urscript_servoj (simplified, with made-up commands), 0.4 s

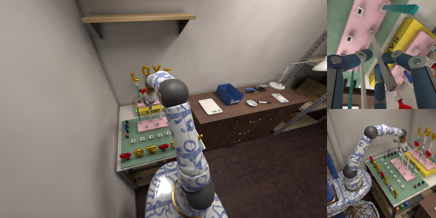R joints -10 34 -5 83 10 49 1, 637 90 243, 22 11 -97, 97 -2 22, 16, tips 0 -25 146, 11 2 142, -12 2 142. Torso joints 587. Base. Head -14 45. Camera 20 131 814, 68 -17 -71, -24 -97 0
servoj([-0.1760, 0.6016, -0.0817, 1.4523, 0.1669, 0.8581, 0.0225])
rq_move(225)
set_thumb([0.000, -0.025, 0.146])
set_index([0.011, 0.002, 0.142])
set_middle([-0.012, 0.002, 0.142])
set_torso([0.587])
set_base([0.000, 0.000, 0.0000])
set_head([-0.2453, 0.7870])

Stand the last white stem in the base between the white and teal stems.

servoj([-0.1646, 0.6543, -0.0755, 1.4049, 0.1749, 0.8779, 0.0168])
rq_move(253)
set_thumb([0.000, -0.026, 0.146])
set_index([-0.003, 0.000, 0.134])
set_middle([0.002, 0.001, 0.134])
set_base([0.000, 0.000, -0.0001])
